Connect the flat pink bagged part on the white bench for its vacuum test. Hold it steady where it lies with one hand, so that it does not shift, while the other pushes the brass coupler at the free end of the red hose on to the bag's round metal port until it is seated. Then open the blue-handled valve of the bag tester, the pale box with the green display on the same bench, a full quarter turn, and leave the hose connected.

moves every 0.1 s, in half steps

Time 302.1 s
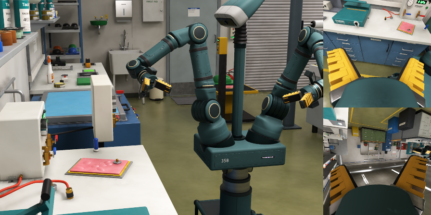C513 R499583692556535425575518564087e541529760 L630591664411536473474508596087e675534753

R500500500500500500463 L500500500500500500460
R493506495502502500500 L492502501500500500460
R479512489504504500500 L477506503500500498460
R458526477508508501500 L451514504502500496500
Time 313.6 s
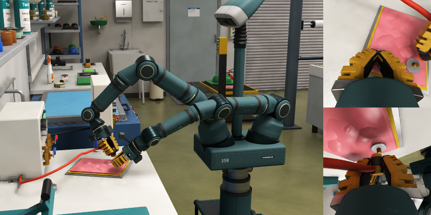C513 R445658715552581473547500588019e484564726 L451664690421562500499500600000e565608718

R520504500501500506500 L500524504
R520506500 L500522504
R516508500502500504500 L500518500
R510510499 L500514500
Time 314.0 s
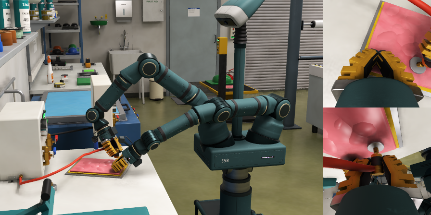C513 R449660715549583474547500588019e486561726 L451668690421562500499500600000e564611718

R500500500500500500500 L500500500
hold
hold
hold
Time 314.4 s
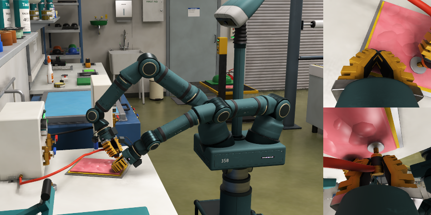C513 R449660715549583474547500588019e486561726 L450668690421562500499500600000e565611718

hold
hold
R500498502
R500496502
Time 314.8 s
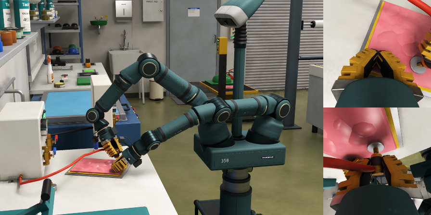C513 R449660715549583474547500588019e486561726 L450668690421562500499500600000e565611718

R500494500
R500494500
hold
hold
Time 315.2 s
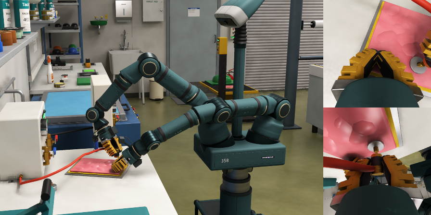C513 R449659715549583474547500588019e487561726 L450668690421562500499500600000e564611718

hold
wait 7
Le503504494
Le505508489
hold
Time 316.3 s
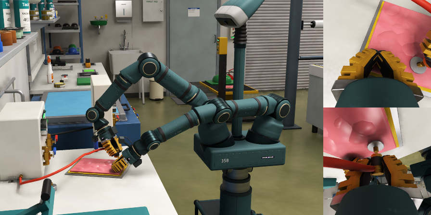C513 R449659715549583474547500588019e487561726 L450668690421562500499500600000e565612717

Le508510487
hold
Le510514485
hold
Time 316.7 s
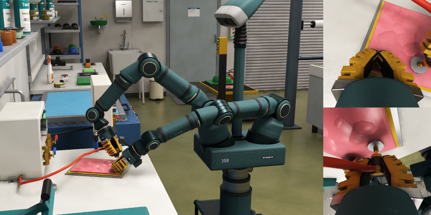C513 R449659715549583474547500588019e487561726 L451668690421562499500500600000e566614715

L500500500e509512489
Le505512491
hold
hold
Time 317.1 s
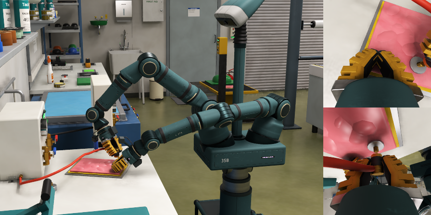C513 R449659715549583474547500588019e486561726 L451668690421562500499500600000e568616713

hold
hold
hold
R502502500500500502500 L500502500
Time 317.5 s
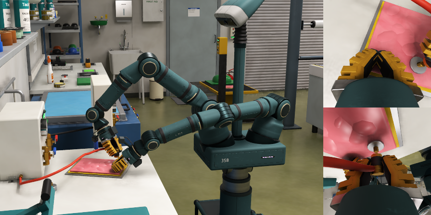C513 R449659715549583474547500588019e486561726 L451668690421562500499500600000e568616713

R502504500 L500506500
R504506500502500504500 L500508500
R502508498 L500510500
R502512498 L500512500
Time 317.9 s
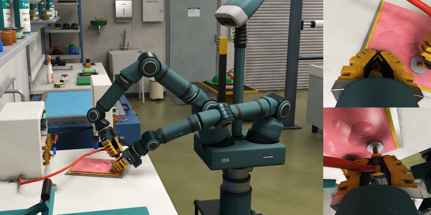C513 R449660715547584475547500588019e487560726 L450668690421561499499500600000e568616713

R500514500
R500516500
R500518500
R500524500
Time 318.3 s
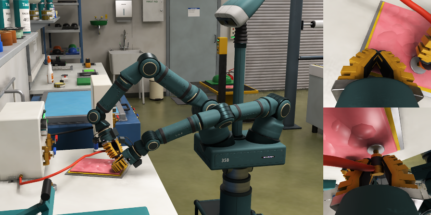C513 R449662715547584474547501588019e486562726 L451668690421561499499500600000e567617713

R500528500
R500528502
hold
hold
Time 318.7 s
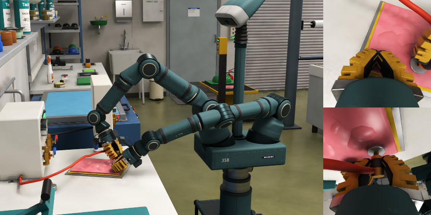C513 R449663715547584474547501588021e485562725 L451668690421561499499500600000e567617713

hold
hold
R500516502
R500512502
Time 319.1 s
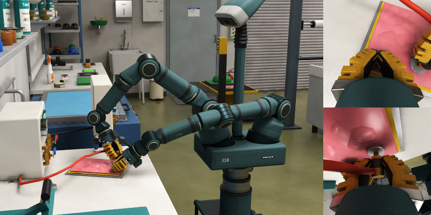C513 R449663715547584474547501588020e485562725 L451668690421561499499500600000e567617713

R500506502
R500500502
R500496502
R500494500
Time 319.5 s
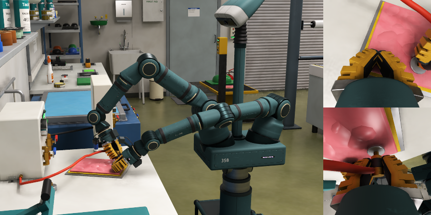C513 R449662715547584474547501588019e486562726 L450668690421561499499500600000e568616713

hold
hold
R500498500500500500536
hold
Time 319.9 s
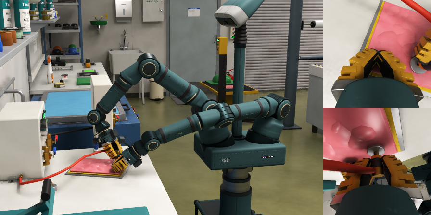C513 R449662715547584474547500588019e486562726 L450668690421561499499500600000e568616713

R500490502
R498478504
R491458505
R487446505500500502500
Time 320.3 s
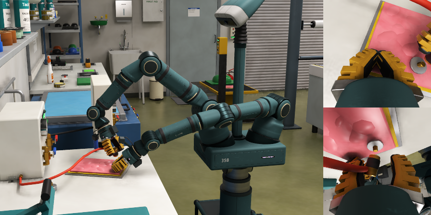C513 R448656716547585474547500588051e487560726 L450668690421561499499500600000e568616713

R482446502497506506500
R474454501497510512500
R466468500494518517500 L502510500
R460478497493522523500 L504506500
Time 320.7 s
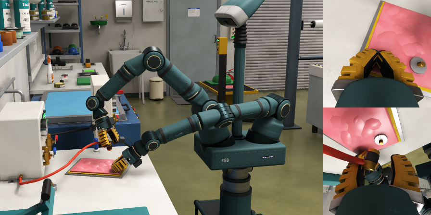C513 R442648716536588468555508583052e492554729 L451668690421561499499500600000e568616713

R456484497493526527500 L510496499
R456484497493526527500 L518484498500500498540
R456486497491526527500 L531462490500500500540
R456486497490526529500 L547448481500500500540
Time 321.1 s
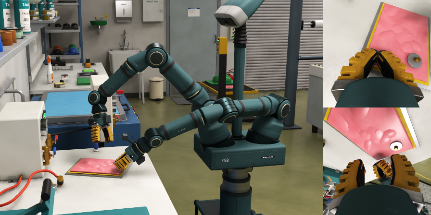C513 R433645715512590458566524571051e495551732 L455663689421561499499500600009e571609709

R458486495490526529500 L562440467500500500540
R458484495493526527500 L571440458500500500540
R456486497493526527500 L574440452500500500540
R454488497493526527500 L570444456500502498540
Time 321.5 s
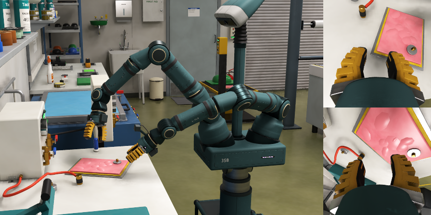C513 R424642714486587453571541557051e498548733 L470651681421561499499500600041e584593700

R454492497490526529500 L554456466500502498540
R452496494490526529500 L537472478502502500540
R450504494493526527500 L515488490502500500530
R446508496493526527500 L505494495500500500500
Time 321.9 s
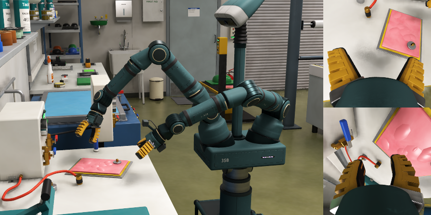C513 R414641713461579453571558540051e498548734 L476646677421561499499500600087e593587695

R446510496493526527500
R446510496490526529500
R448510496490526529500
R448510496492526529500
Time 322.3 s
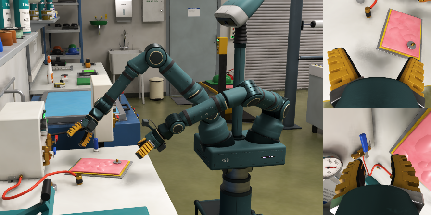C513 R403643712439567458564573524051e494551733 L476646677421561500500500600087e593587695

R448510496493526527500
R452510494493524523500
R464506498496518520500
R476502499498512514500
